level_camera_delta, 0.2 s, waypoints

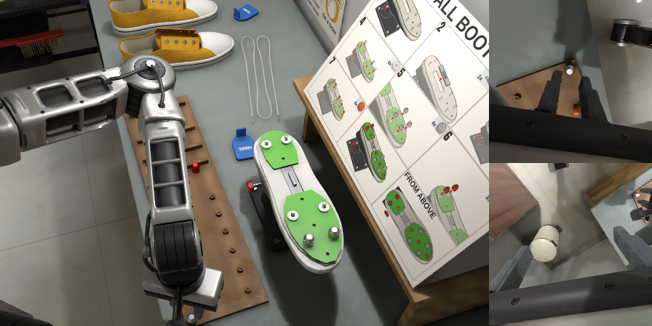R -146 517 91, 0 100 0, 9 0 100, 110. L -89 815 331, 0 100 0, -97 0 24, 25. Base. Camera 873, 0 79 61, 100 0 0

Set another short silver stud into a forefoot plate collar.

L501515500500500500500 B500500500
